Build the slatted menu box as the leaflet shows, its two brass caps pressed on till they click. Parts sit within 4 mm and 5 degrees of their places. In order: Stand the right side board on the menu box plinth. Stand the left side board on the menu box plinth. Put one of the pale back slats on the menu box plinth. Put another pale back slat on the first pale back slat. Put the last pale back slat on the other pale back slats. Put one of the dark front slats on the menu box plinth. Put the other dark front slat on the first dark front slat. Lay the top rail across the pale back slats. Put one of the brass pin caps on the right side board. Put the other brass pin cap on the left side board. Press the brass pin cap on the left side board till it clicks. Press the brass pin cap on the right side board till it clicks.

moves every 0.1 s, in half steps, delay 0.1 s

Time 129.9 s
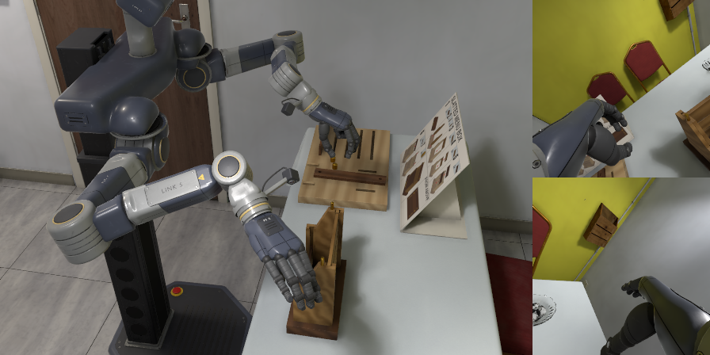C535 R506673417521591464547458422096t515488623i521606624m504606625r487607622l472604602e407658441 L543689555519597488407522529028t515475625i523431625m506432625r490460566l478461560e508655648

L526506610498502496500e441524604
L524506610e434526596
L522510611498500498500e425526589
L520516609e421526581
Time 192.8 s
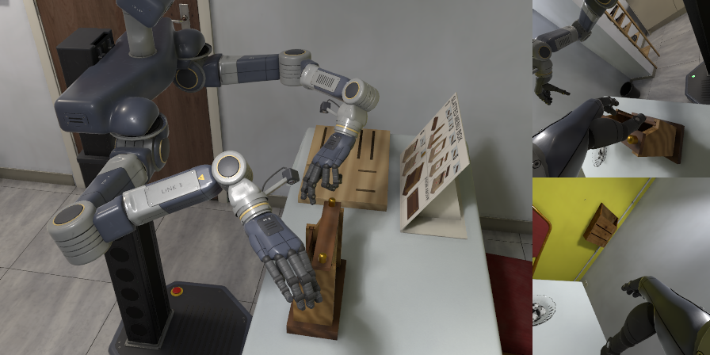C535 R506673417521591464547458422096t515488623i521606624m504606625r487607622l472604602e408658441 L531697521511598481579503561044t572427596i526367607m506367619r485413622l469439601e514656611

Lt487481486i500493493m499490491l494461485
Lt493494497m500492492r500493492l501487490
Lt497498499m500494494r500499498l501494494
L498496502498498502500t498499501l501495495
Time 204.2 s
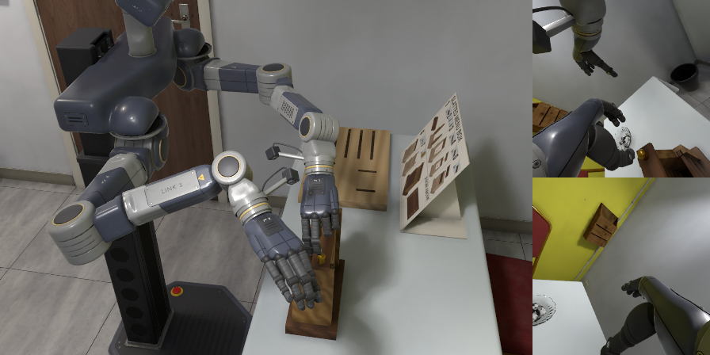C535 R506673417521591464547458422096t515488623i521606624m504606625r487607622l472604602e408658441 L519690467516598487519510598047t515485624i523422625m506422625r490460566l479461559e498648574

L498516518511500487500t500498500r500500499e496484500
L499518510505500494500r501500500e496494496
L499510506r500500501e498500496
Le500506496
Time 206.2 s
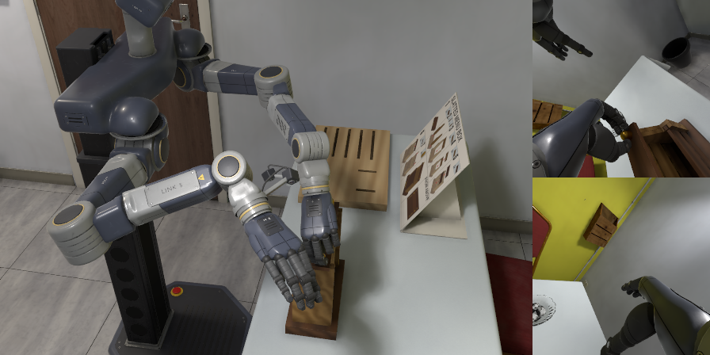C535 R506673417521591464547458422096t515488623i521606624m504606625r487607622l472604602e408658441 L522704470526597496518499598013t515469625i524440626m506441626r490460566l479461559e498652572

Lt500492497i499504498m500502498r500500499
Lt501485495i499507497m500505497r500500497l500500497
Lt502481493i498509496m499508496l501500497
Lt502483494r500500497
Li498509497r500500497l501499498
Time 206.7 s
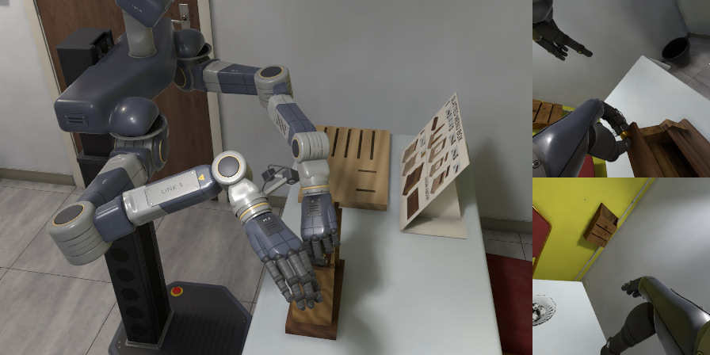C535 R506673417521591464547458422096t515488623i521606624m504606625r487607622l472604602e408658441 L522704470526597496518499598010t515466624i523441625m506442625r490460563l479461557e498652573

Ll500500498
Li499510497r500500497l500500498
Lr500500497l500500498
L498496502
L498494502r500499497l500499498
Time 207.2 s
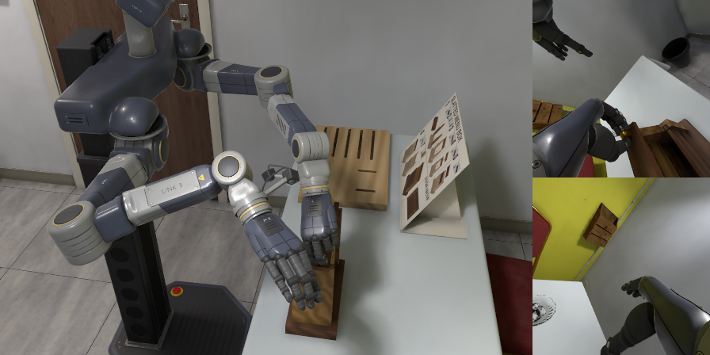C535 R506673417521591464547458422096t515488623i521606624m504606625r487607622l472604602e408658441 L522704470526597496518499598009t515466624i525441625m506442625r490460559l479460553e498652572

L496492502
L498490504
Lr500499499l500499499
hold
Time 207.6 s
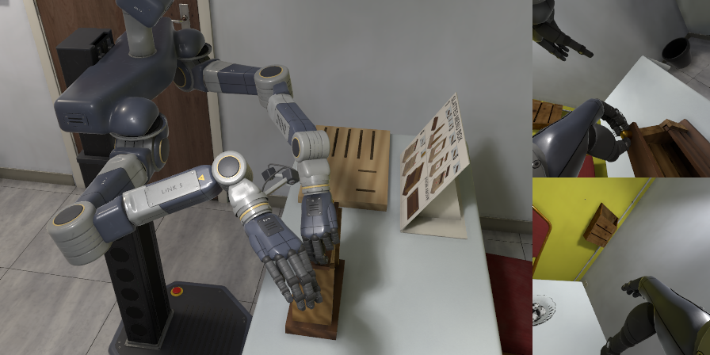C535 R506673417521591464547458422096t515488623i521606624m504606625r487607622l472604602e408658441 L522703470526597496518499598009t515466624i525441626m506442625r490459557l478459552e498651573

L496496502
Li497510496r499499499
hold
L496498502
L496500504
L498502504
L498502504
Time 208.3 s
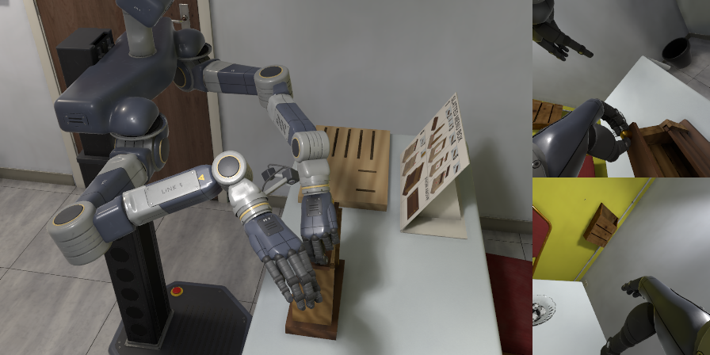C535 R506673417521591464547458422096t515488623i521606624m504606625r487607622l472604602e408658441 L522704470526597496518499598009t515466624i524441625m506442625r490458556l478458551e498652572

hold
hold
hold
Lt501492498i499505499m500503499
Lt501500500i500500501m500501500
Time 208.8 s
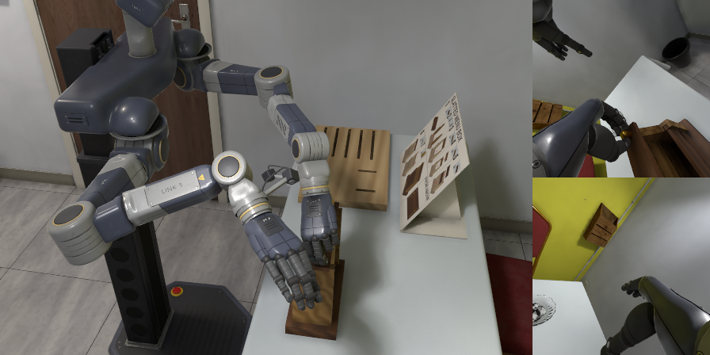C535 R506673417521591464547458422096t515488623i521606624m504606625r487607622l472604602e408658441 L522704470526597496518499598010t515466624i524441625m506442625r490458556l478458551e498652572

Lt500502500i500499500m500498500
Lt500502500i500497500m500497500
Lt500503500i500496499m500496500
Lt500507500i500491500m500491500r500501502l500501501
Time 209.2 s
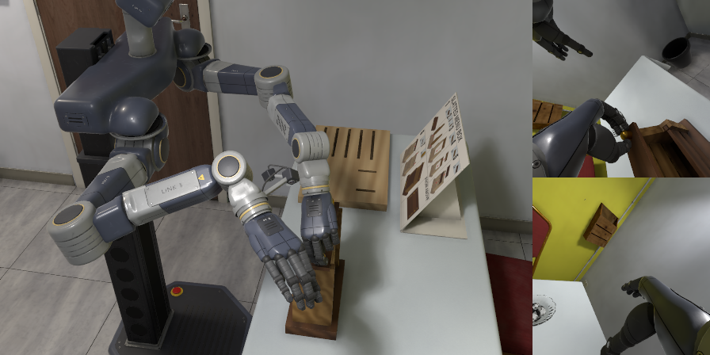C535 R506673417521591464547458422096t515488623i521606624m504606625r487607622l472604602e408658441 L522704470526597496518499598016t515469624i524438626m506439625r490458556l478458551e498652572

Lt500513500i500486500m500485500r501503503l500500503
Lr500501506l500501504
Lm501493500r500500504
Lr500501503l501503504
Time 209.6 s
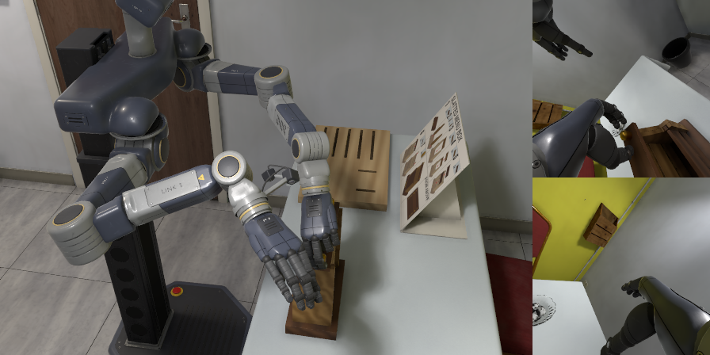C535 R506673417521591464547458422096t515488623i521606624m504606625r487607622l472604602e408658441 L522704470526597496518499598042t515482624i524424626m506424625r490460561l478459555e498652572

Lr500500502l501502503
Lr500500502l501501503
Lr500500502
Lr500500502
Lr500500502l500500501
hold
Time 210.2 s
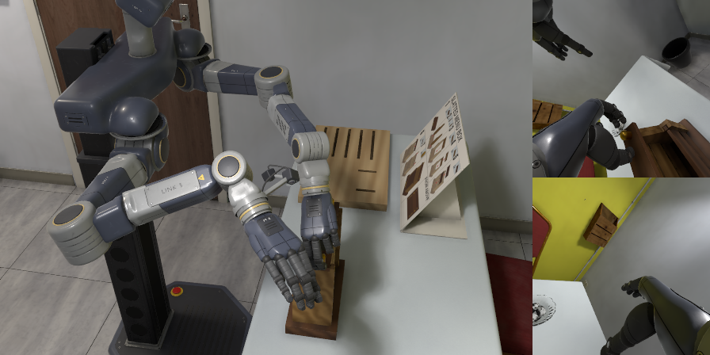C535 R506673417521591464547458422096t515488623i521606624m504606625r487607622l472604602e408658441 L522704470526597496518499598043t515483624i524424626m507424625r490460566l479461559e498652572

hold
L494488503
L492476505
L491458507e496472502
L493448513500504500500
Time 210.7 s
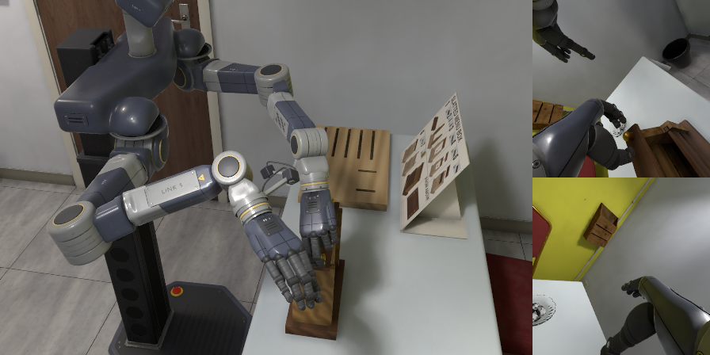C535 R506673417521591464547458422096t515488623i521606624m504606625r487607622l472604602e408658441 L521699470526597496518499598043t515483624i524424626m507424625r490460566l479461560e498649573

L506448528500516500500
L522460544500526500500
L533472557500532500500
L534482563500534500500
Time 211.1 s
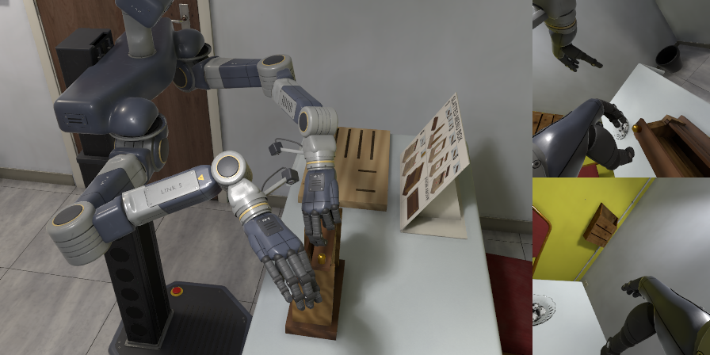C535 R506673417521591464547458422096t515488623i521606624m504606625r487607622l472604602e408658441 L525690478525596492535499594043t515483624i524424626m507424625r490460566l479461560e502647579

L530488564500536502500
L524490564500536502500
L520492565500536500500e514506523
L518494565500536500500e510502521
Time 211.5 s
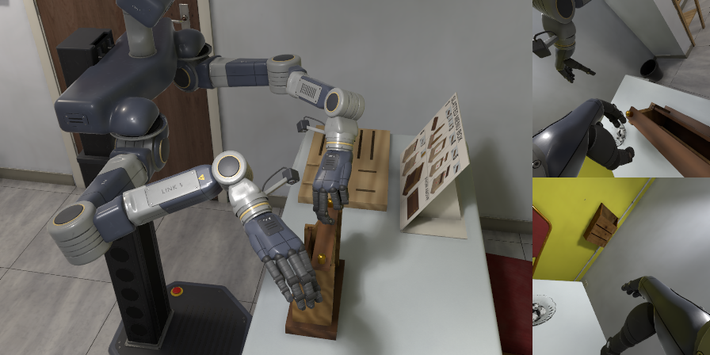C535 R506673417521591464547458422096t515488623i521606624m504606625r487607622l472604602e408658441 L531688491521596485559500581043t515483624i524424626m507424625r490460566l479461560e507649587

L512496567500536502500e510504517
L508498568500536502500e509506515
L504500568500536500500e510506519
L498502568502536500500e508506521
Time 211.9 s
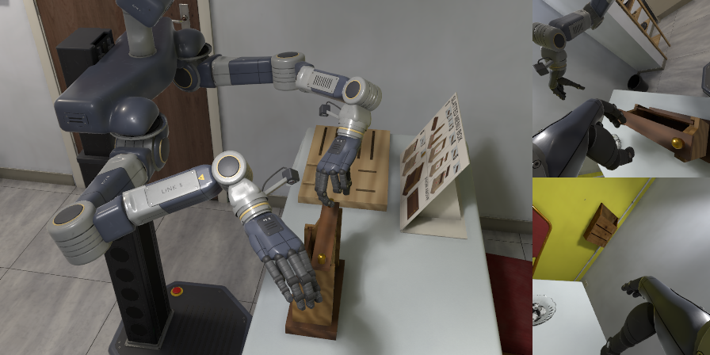C535 R506673417521591464547458422096t515488623i521606624m504606625r487607622l472604602e408658441 L534688505516596479579500561043t515483624i524424626m507424625r490460566l479461560e509650593

L492504567502536500500e508506521
L490508565500534500500e510508525
L487514559500530502500e508510525
L486518547502526502500
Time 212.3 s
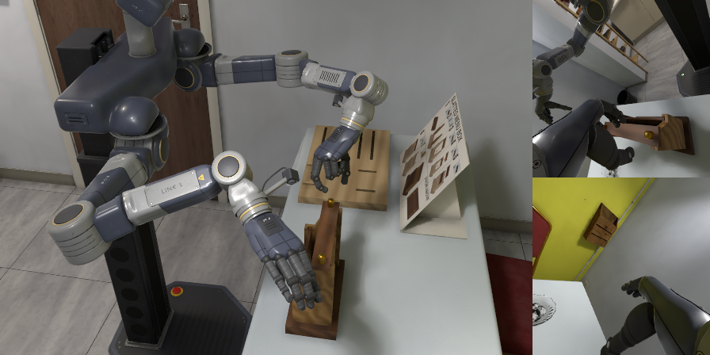C535 R506673417521591464547458422096t515488623i521606624m504606625r487607622l472604602e407658441 L532690518510596476592500539043t515483624i524424626m507424625r490460566l479461560e512652600

L488520529502518500500
L493518513
L497512506500502500500
hold
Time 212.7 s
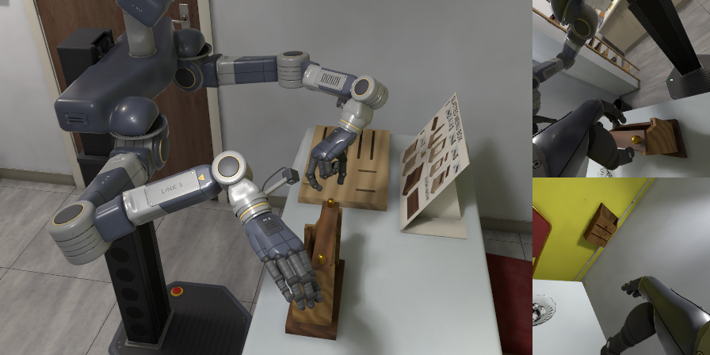C535 R506673417521591464547458422096t515488623i521606624m504606625r487607622l472604602e407658441 L531694522508597475595500532043t515483624i524424626m507424625r490460566l479461560e512654602

hold
hold
L498506498t500495500i500506499m500504500
L499518494
L501534492t500495500i500506500m500504500
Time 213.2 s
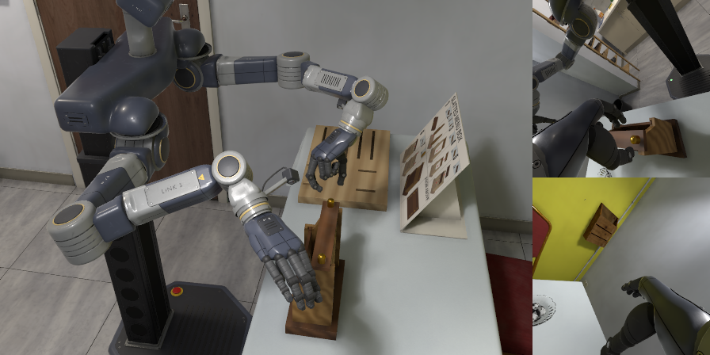C535 R506673417521591464547458422096t515488623i521606624m504606625r487607622l472604602e408658441 L531695521508597475595500531038t515480624i524427625m507426625r490460566l479461560e512655601

L503544492t500496500i500504500m500504500
L503538492t500496500i500504500m500504500
L500524496t500496500i500505500m500504500
L498510500t500496500i500504500m500504500
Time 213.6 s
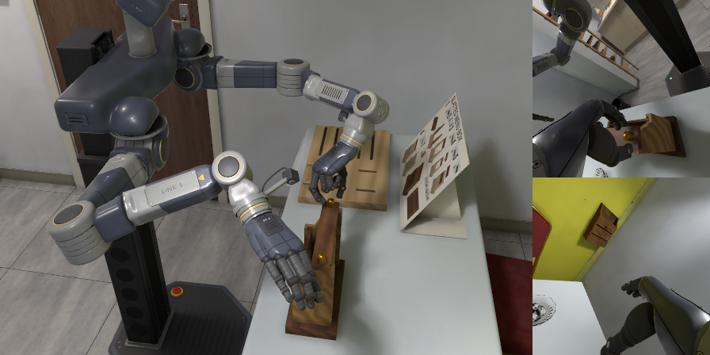C535 R506673417521591464547458422096t515488623i521606624m504606625r487607622l472604602e408658441 L532703519508597476595500532028t515475624i524433625m506431625r490460566l479461560e511659598

Lt500496500i500504500m500504500
Lt500496500i500505500m500504500
Lt499495500m500504500
Lt499496500i500505500m500504500
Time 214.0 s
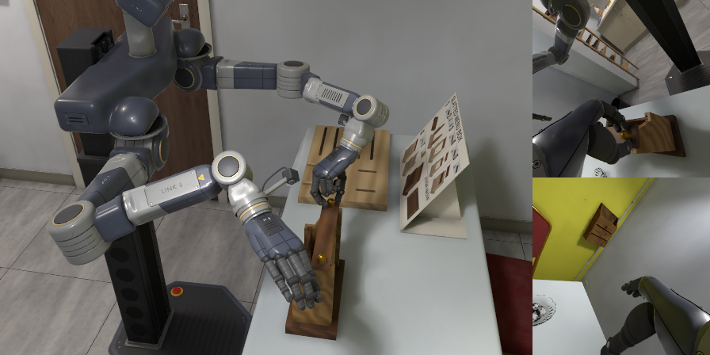C535 R506673417521591464547458422096t515488623i521606624m504606625r487607622l472604602e408658441 L532704519508597475595500532018t516470624i524439625m506436625r490460566l479461560e511659598

Lt500495500i500505500m500505500
Lt500500499i500501500m500505500
Lt500500499m500505500
Lt500493498i499504499m500501499
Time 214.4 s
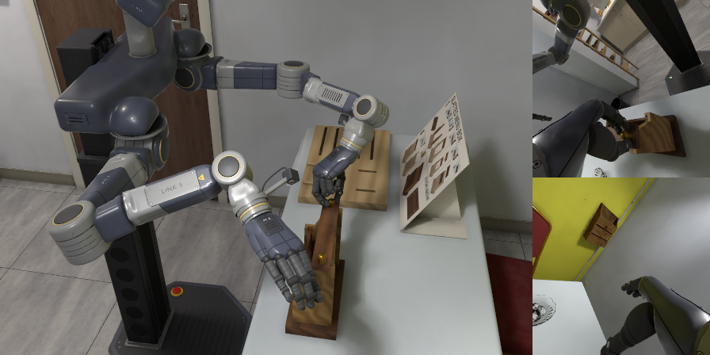C535 R506673417521591464547458422096t515488623i521606624m504606625r487607622l472604602e408658441 L532704519508597475595500532013t515469625i524441626m507441626r490460566l479461560e511659598

Lt501486497i499507498m499502498r500499498l501499498
Lt501487497i499506498r500500497
Lt501488497i498507498m500505498r500500497l501500497
Lt501488496r500500497l500500497
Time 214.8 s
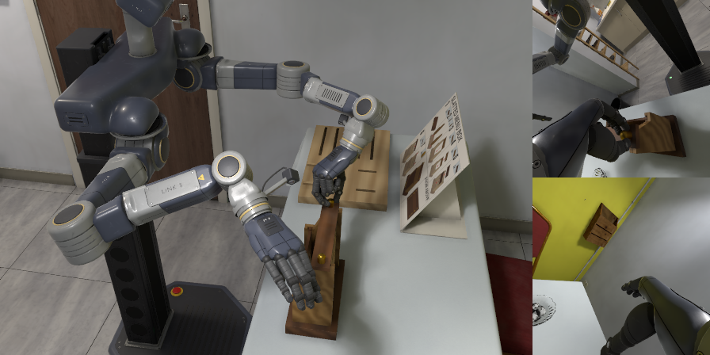C535 R506673417521591464547458422096t515488623i521606624m504606625r487607622l472604602e408658441 L532704519508597475595500532010t515467624i524442626m506440625r490460564l479460558e511659598

L498496502t502487496i498508497m500506497r500500497
L498494502r500500497l500500498
L498492502r500500497l501499498
L498492502t502486495m500506497l501499498
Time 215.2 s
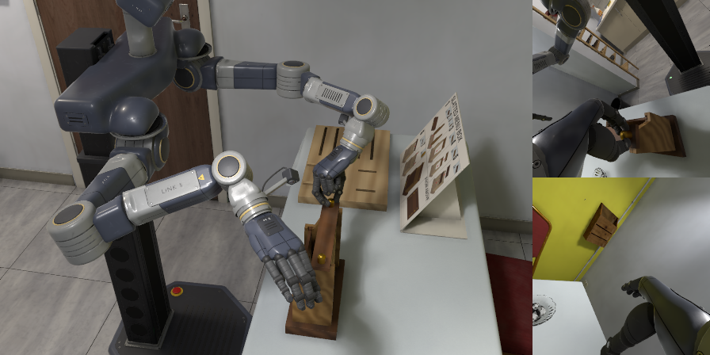C535 R506673417521591464547458422096t515488623i521606624m504606625r487607622l472604602e408658441 L532704519508597476595500532010t515467624i524442626m506441625r490460560l479461555e511659598

L496492502t502484495i498509497m500507497r500499497l500499498
Lt502483495i498510497l500500498
Ll500499498
Li498510496r500499499l500499499
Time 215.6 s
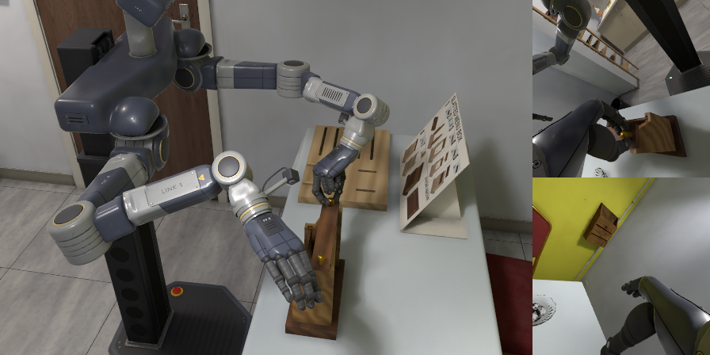C535 R506673417521591464547458422096t515488623i521606624m504606625r487607622l472604602e407658441 L532703519508597476595500532010t515466624i524442626m507441625r490459557l479459552e511659598

Lm499508496
L498500504
L498502504r499499499
L498504502
L496502502
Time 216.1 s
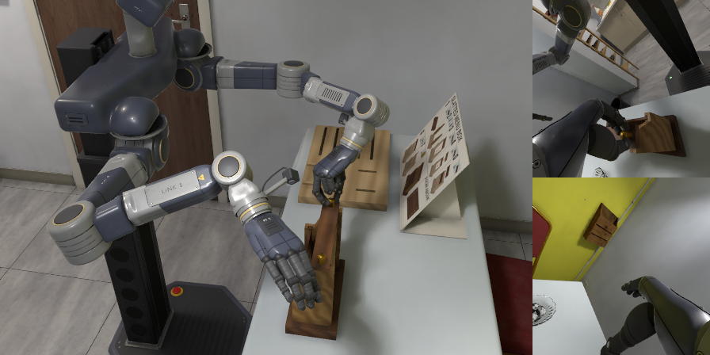C535 R506673417521591464547458422096t515488623i521606624m504606625r487607622l472604602e407658441 L532704519508597475595500532009t515466624i524442625m506441625r490458556l478458551e511659598

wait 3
Lt501492498i499505499m500504499
Lt501500500i500500501m500501500
Lt500501500i500499500m500499500
Lt500502499i500497499m500497499
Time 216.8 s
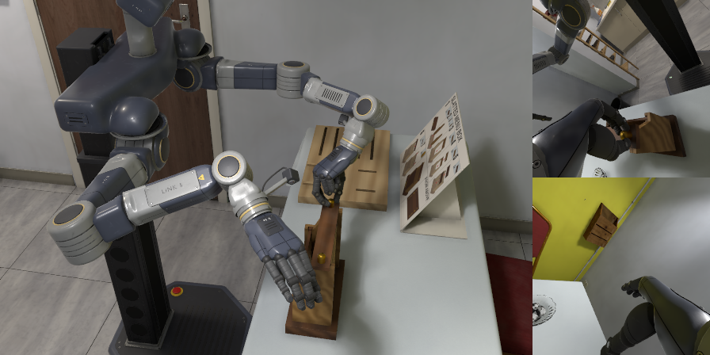C535 R506673417521591464547458422096t515488623i521606624m504606625r487607622l472604602e407658441 L532704519508597475595500532012t515468625i524441626m506440625r490458556l478458551e511659598

L498500502t500503499i500496499m500496499
Lt500507500i500491500m500492500r500501502l500501502
Lt500514500i500484500m500485501r501503503l500502504
Lm500488501r500501506l500501503
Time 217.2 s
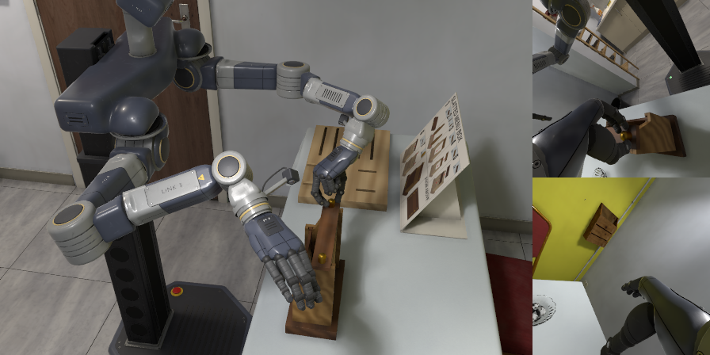C535 R506673417521591464547458422096t515488623i521606624m504606625r487607622l472604602e408658441 L532704519508597475595500532024t515473624i524434625m506434625r490459557l478459552e511659598

Lt500507500i499492500r500500504l501501505
Lr500500503
Lr500500502l501501504
Lr500500502l500500502
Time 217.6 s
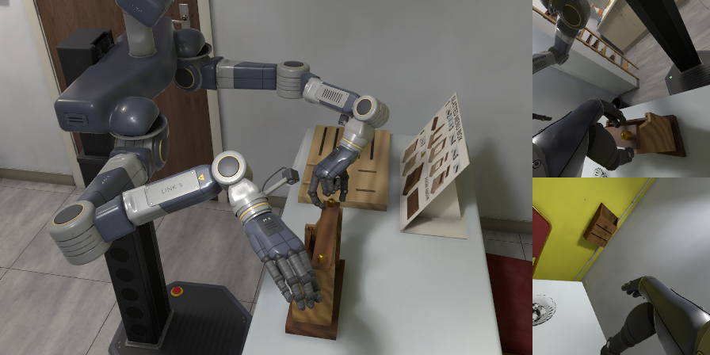C535 R506673417521591464547458422096t515488623i521606624m504606625r487607622l472604602e408658441 L532704519508597475595500532044t515483624i523423625m506424626r490460563l479461558e511659598

Lr500500502
Lr500500502
Lr500500502
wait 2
L497490506
L495478508
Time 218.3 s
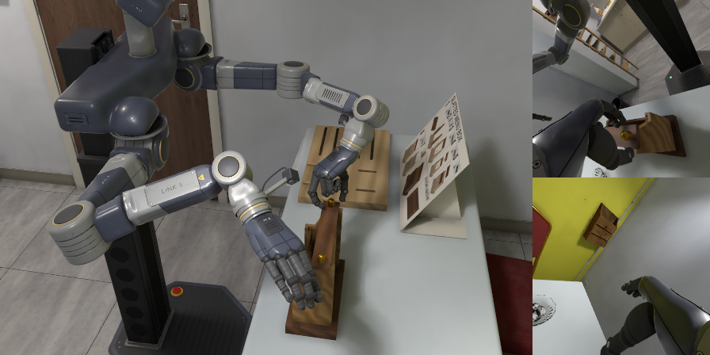C535 R506673417521591464547458422096t515488623i521606624m504606625r487607622l472604602e408658441 L532704519508597475595500532044t515483624i523423625m506424626r490460566l478461559e512659599

L495460512e502476504
L496446520e503468512
L503446536
L513458553
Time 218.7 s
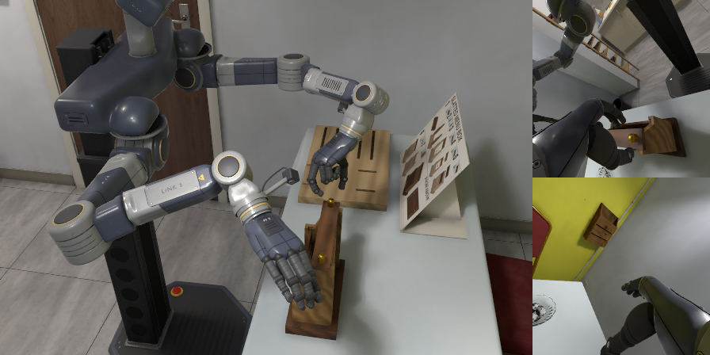C535 R506673417521591464547458422096t515488623i521606624m504606625r487607622l472604602e407658441 L532694523508597475595500532044t515483624i523423625m506424626r490460566l478461559e512654603

L524480572
L533496583e506498550
L531502578e504498544
L524498564e503498532
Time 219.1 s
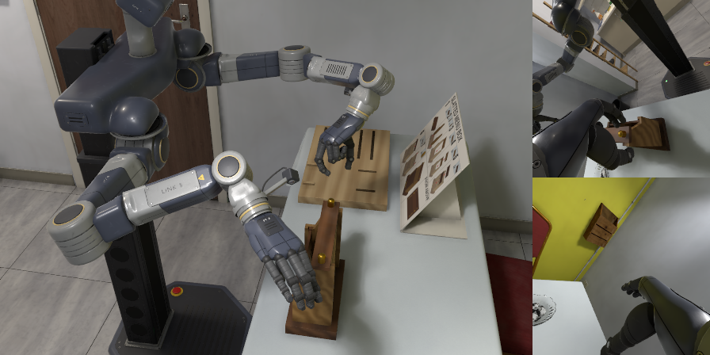C535 R506673417521591464547458422096t515488623i521606624m504606625r487607622l472604602e408658441 L539691539508597475595500532044t515483624i523423625m506424626r490460566l478461559e514653614

L514496545
L506494528502500500500
L501496512
hold
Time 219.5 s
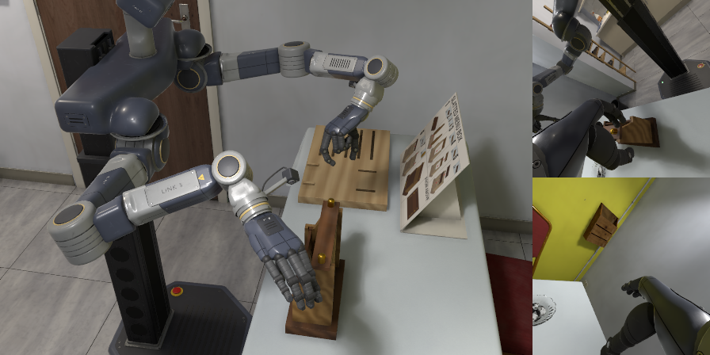C535 R506673417521591464547458422096t515488623i521606624m504606625r487607622l472604602e408658441 L542690546508597476595500531044t515483624i523423625m506424626r490460566l478461559e514653618

hold
hold
hold
hold
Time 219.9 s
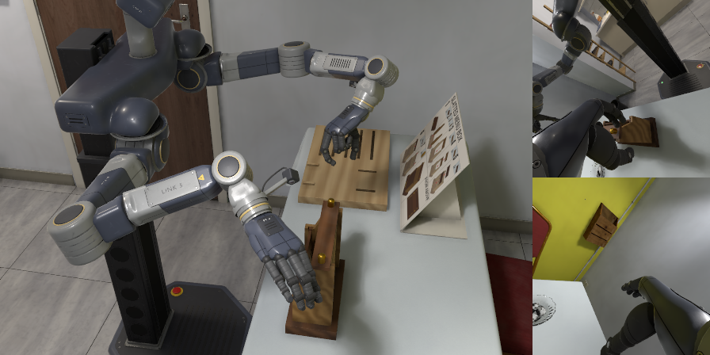C535 R506673417521591464547458422096t515488623i521606624m504606625r487607622l472604602e408658441 L542691546508597476595500532044t515483624i523423625m506424626r490460566l478461559e514653617

hold
hold
hold
hold
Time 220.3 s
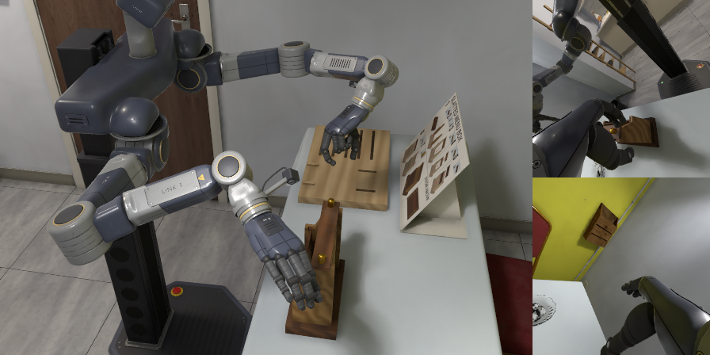C535 R506673417521591464547458422096t515488623i521606624m504606625r487607622l472604602e408658441 L542691545508597476595500532044t515483624i523423625m506424626r490460566l478461559e514653617

done
